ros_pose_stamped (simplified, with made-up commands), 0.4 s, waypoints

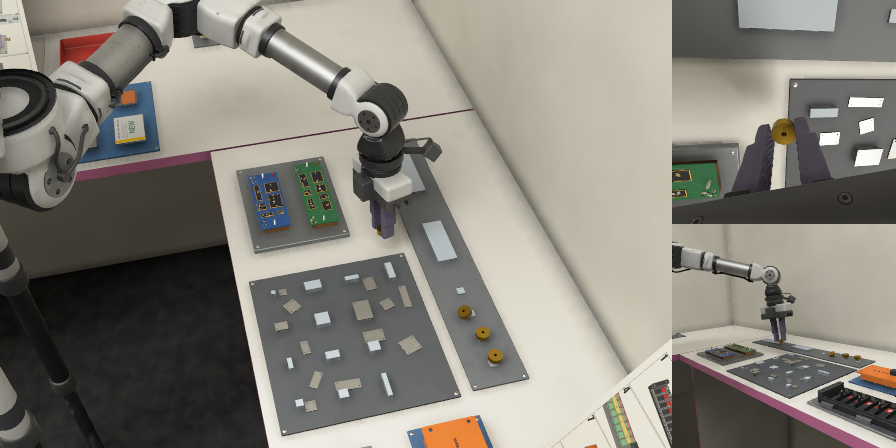R 742 -31 62, 1 -13 -99, 18 -98 13, 20. Base. Camera 389 -861 1018, 21 65 -73, 95 -31 0
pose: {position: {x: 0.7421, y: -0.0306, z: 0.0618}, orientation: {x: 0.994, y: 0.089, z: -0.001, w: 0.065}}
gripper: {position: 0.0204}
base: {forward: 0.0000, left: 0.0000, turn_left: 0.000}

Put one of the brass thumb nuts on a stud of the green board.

pose: {position: {x: 0.7086, y: 0.0055, z: 0.0617}, orientation: {x: 0.911, y: 0.412, z: -0.001, w: -0.002}}
gripper: {position: 0.0000}
